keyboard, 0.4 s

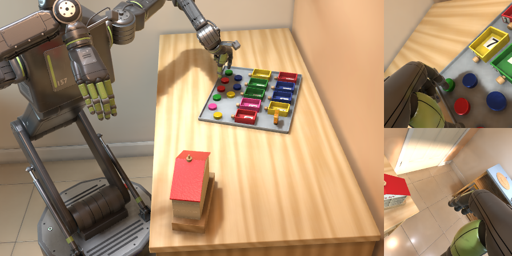R -248 640 957, 0 100 0, 49 0 -87, 96, tips 15 -12 123, 21 106 124, 4 106 125, -13 107 122, -28 104 102. L 87 941 1587, 1 100 0, -47 1 -88, 41, tips 15 -8 125, 15 -84 125, 6 -43 74, -10 -40 66, -21 -39 60. Base. Camera 1000, -3 61 79, 100 4 0

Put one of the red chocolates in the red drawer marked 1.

L> f4 s1 x13 thumb 0 -7 0 index 0 5 0
